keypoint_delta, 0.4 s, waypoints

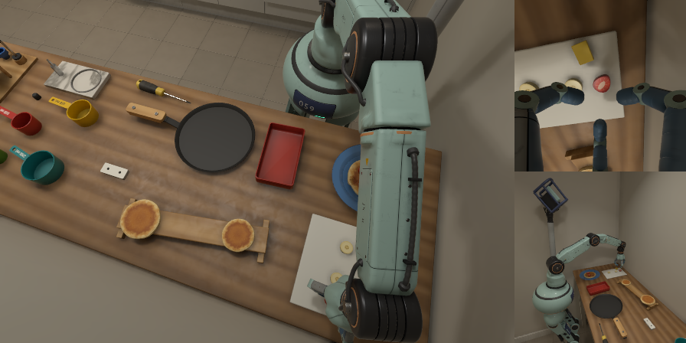R 150 654 -25, 0 100 0, -86 1 -52, 44, tips 0 -30 133, 26 15 132, -26 15 133. Base. Camera 723, -3 92 40, 100 4 0

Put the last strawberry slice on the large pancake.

R499563498503499501496499496t500500500i500500500m500500500 B500500500
